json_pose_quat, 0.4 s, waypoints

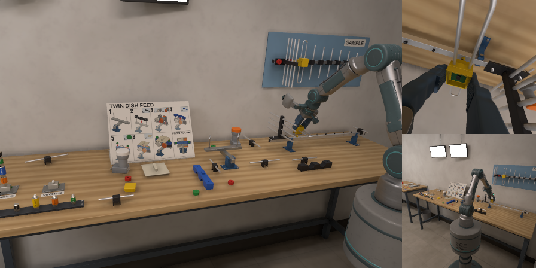R 635 -226 137, 50 -20 -84, 38 93 0, 43. Base. Camera -206 1275 631, 69 -64 -33, -66 -75 5
{"arm": {"position": [0.635, -0.226, 0.137], "rotation": [0.276, 0.186, 0.942, -0.053], "gripper": 0.043}, "base": [0.000, 0.000, 0.000]}

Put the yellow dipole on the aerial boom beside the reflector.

{"arm": {"position": [0.633, -0.227, 0.126], "rotation": [0.275, 0.188, 0.941, -0.058], "gripper": 0.033}}
